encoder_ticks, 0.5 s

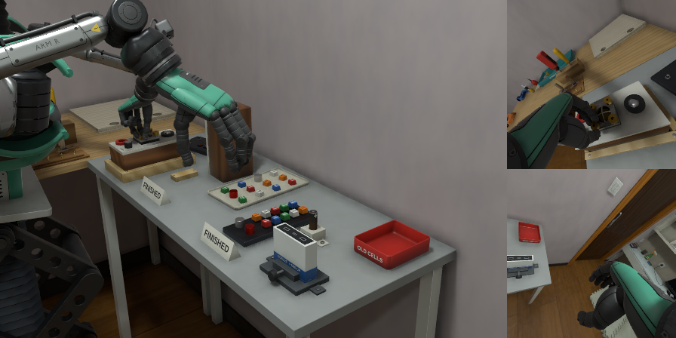R joints 83 138 -54 139 89 -74 48, 261 -479 343, 1 -1 -100, 77 -63 1, 60, tips 15 9 124, 21 84 125, 4 84 125, -12 85 122, -27 87 109. L joints 87 63 -96 114 68 -114 159, 397 338 116, 0 1 -100, 32 -95 -1, 12, tips 15 -33 125, 24 -60 126, 6 -60 125, -10 -40 66, -21 -39 60. Torso joints 266. Base. Camera -43 -1186 645, 43 82 -39, 88 -47 -3
2998,3613,1434,3634,3066,1203,2591,60,15,9,124,21,84,125,4,84,125,-12,85,122,-27,87,109,3036,2766,958,3343,2817,749,3857,12,15,-33,125,24,-60,126,6,-60,125,-10,-40,66,-21,-39,60,266,0,0,2048

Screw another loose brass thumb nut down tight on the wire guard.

2997,3612,1436,3635,3067,1202,2593,60,15,9,124,21,85,126,4,85,125,-12,85,122,-27,87,109,3041,2927,914,3537,2556,952,3419,0,16,-50,120,23,-53,124,6,-55,123,-10,-40,63,-21,-40,56,266,0,0,2048
